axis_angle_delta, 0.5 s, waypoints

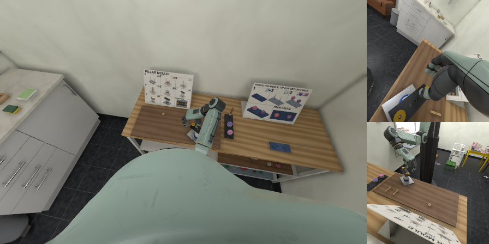R 535 -154 187, -1 0 -100, 43 90 0, 52, tips 19 21 149, 30 92 150, 8 92 150, -14 48 79. Camera 97 -13 979, 51 -10 -86, -19 -98 0

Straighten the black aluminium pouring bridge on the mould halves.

position: -0.3 -0.9 0.0; rotation: 0.00 -0.01 -1.00 20.5; gripper: 7.2; thumb: 0.0 -1.0 0.0; index: 0.0 0.9 0.0; middle: 0.0 0.9 0.0; ring: 0.0 0.0 0.0
